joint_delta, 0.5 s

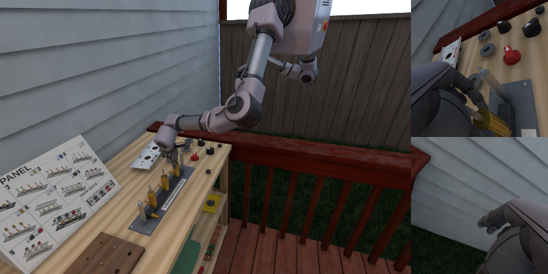R joints -13 21 129 14 -78 13, 399 -330 285, -1 0 -100, 100 0 -1, 96, tips 15 -12 123, 26 105 124, 5 106 125, -16 106 122, -40 102 103. L joints -15 41 89 74 -52 -62, 341 441 97, -1 1 -100, -71 71 1, 13, tips 15 -26 124, 22 -63 125, 5 -45 63, -12 -43 56, -28 -40 51. Torso joints 692. Base. Camera -270 991 686, 53 -69 -49, -81 -59 -4

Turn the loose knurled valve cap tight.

R501500499500500500500t500500500 L593485415539318270487t505471489i498526488m500500500r500501501l500500500 B500500500
